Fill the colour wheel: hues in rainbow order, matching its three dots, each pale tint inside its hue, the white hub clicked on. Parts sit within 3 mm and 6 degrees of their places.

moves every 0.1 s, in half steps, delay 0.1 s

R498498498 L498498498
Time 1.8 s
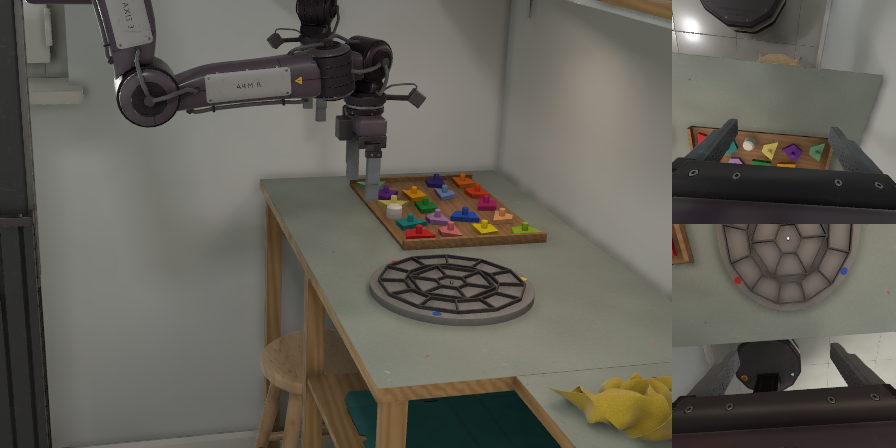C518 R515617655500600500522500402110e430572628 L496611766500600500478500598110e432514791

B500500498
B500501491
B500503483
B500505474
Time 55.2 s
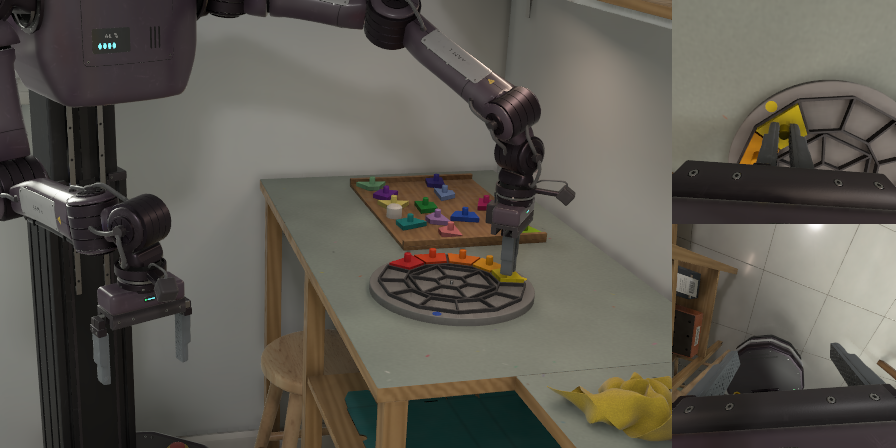C518 R436659572500600500420500441110e376614638 L582657664500600500456500410011e528551702

hold
hold
L498498502500500500517
hold
L496498501
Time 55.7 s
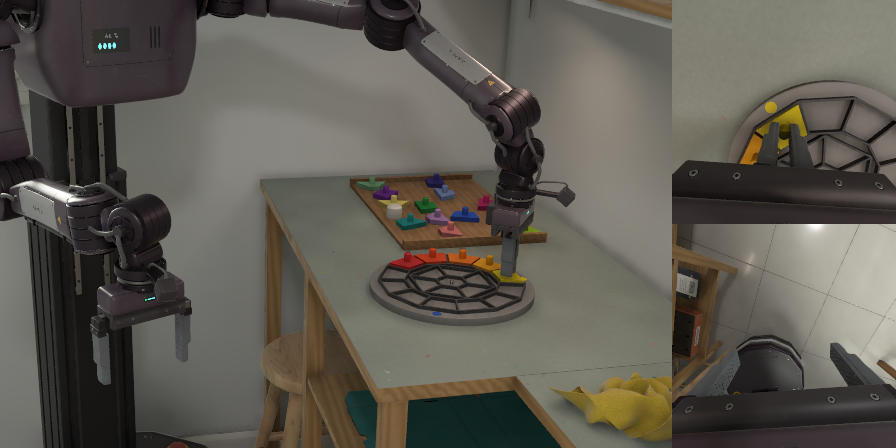C518 R436659572500600500420500441110e376614638 L582658664500600500456500410011e527551702

hold
hold
hold
hold
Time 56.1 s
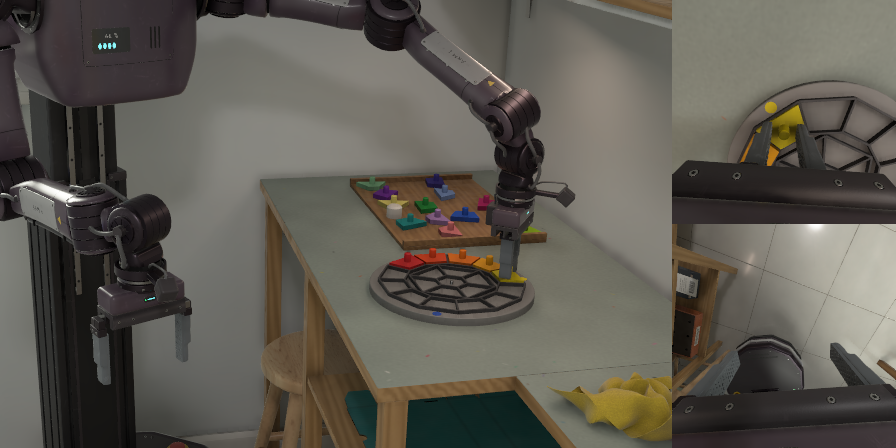C518 R436659572500600500420500441110e376614638 L582658664500600500456500410028e527551702

hold
L495484503
L497462506500500498500
L504454523499500496500
L512462555497500493500
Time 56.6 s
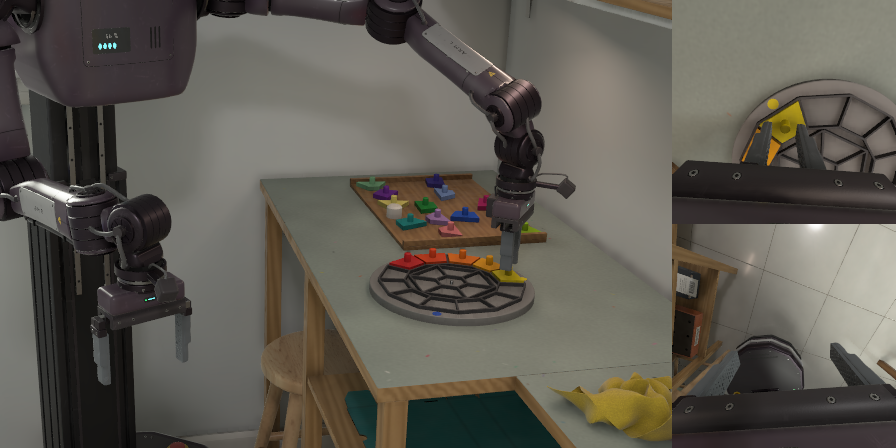C518 R436659572500600500420500441110e376614638 L582653665501600500456500410028e528549705

L523476586496500491500e502476576
L530488603494500491500e493482580
L530496611494500491500
L530498613496500489500
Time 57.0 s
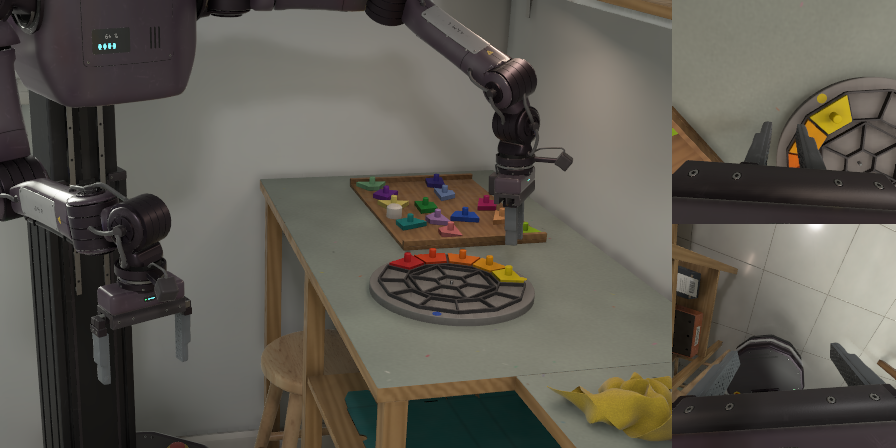C518 R436659572500600500420500441110e376614638 L589649685508600496456500410028e528543722

L530498613496500491500
L531496609497500493500
L528498603499500496500
L526498592499500496500
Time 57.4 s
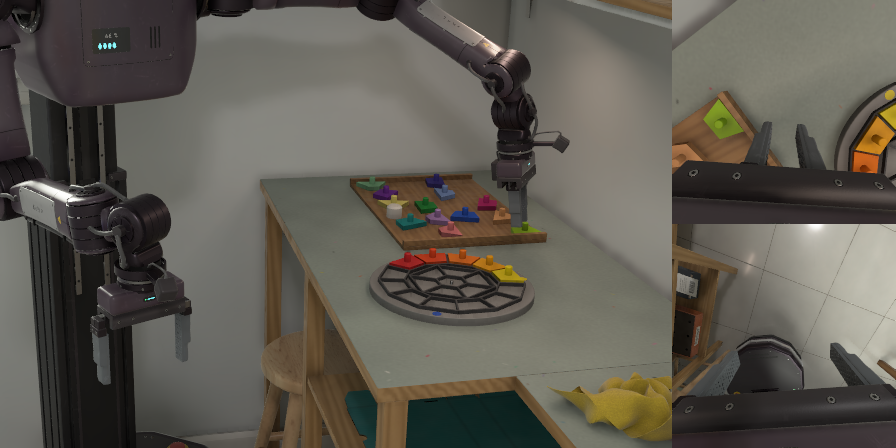C518 R436659572500600500420500441110e376614638 L596649709513599494456500410028e525543737

L522500579
L516502566498500498500
L511508549
L506514534
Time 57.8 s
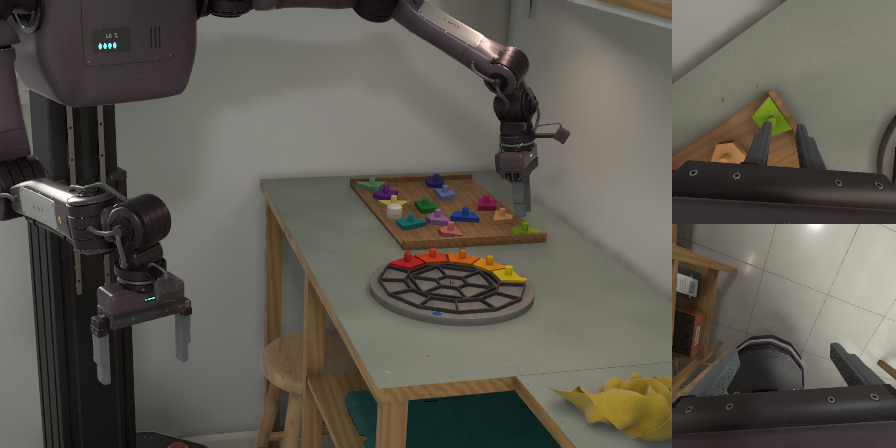C518 R436659572500600500420500441110e376614638 L601650726515599492456500410028e524544741

L501512516
L499504506
hold
hold
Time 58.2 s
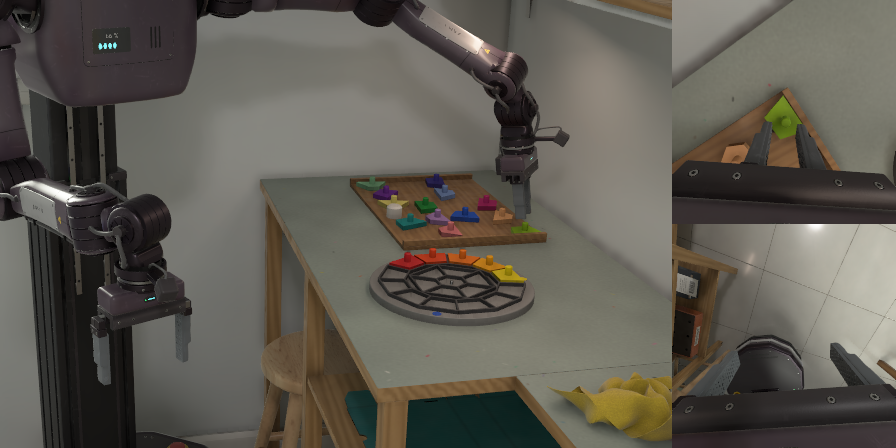C518 R436659572500600500420500441110e376614638 L602652729515599492456500410028e524546739

L499510496
L503524494
L503524494
L500516498
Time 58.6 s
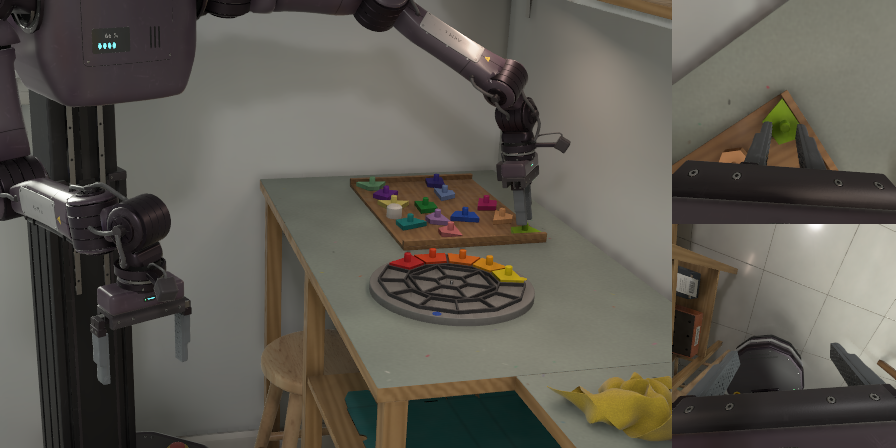C518 R436659572500600500420500441110e376614638 L603656728515599492456500410028e525548737

L498510500
L498504502500500498472
hold
L496498499
